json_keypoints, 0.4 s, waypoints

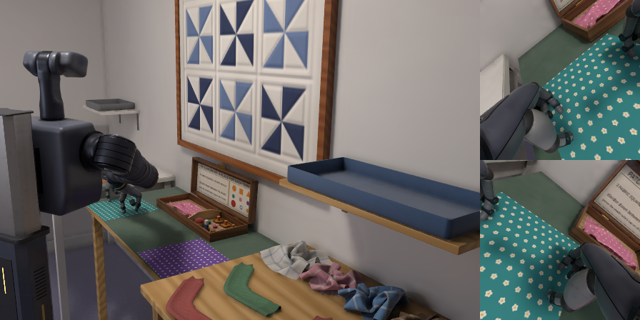R 572 154 16, 1 11 -99, 91 -42 -4, 26, tips 15 19 124, 15 76 125, 6 44 74, -10 40 66, -22 39 59. L 664 316 14, -10 -6 -99, -82 57 5, 23, tips 15 -17 124, 16 -67 124, 7 -44 74, -10 -40 66, -22 -39 60. Base. Camera -957 -1141 705, 87 43 -23, 44 -90 1
{"right": {"points": [571.2, 140.8, 134.9, 551.2, 163.5, 16.5, 593.0, 144.2, 14.7], "thumb": [14.6, 18.7, 124.3], "index": [15.0, 75.8, 125.2], "middle": [6.2, 43.7, 74.2], "ring": [-9.8, 39.9, 65.8], "little": [-21.6, 39.3, 59.1]}, "left": {"points": [675.7, 323.3, 133.0, 645.8, 328.5, 14.9, 681.3, 303.8, 12.8], "thumb": [15.0, -16.9, 124.4], "index": [16.2, -66.5, 123.7], "middle": [6.6, -43.9, 74.4], "ring": [-10.1, -40.3, 66.3], "little": [-21.6, -39.3, 59.6]}, "base": [0.0, 0.0, 0.000]}

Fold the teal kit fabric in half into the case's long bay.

{"right": {"points": [573.0, 140.6, 132.8, 546.6, 166.1, 14.7, 600.5, 141.1, 12.2], "thumb": [15.0, 12.1, 124.1], "index": [15.1, 87.4, 124.7], "middle": [6.1, 43.6, 74.2], "ring": [-9.9, 39.9, 65.9], "little": [-21.4, 39.3, 59.1]}, "left": {"points": [676.5, 322.6, 127.7, 637.3, 334.3, 10.3, 690.3, 297.1, 6.8], "thumb": [15.2, -11.1, 124.5], "index": [14.9, -97.6, 122.9], "middle": [6.6, -43.8, 74.4], "ring": [-10.2, -40.3, 66.4], "little": [-21.3, -39.5, 59.3]}}
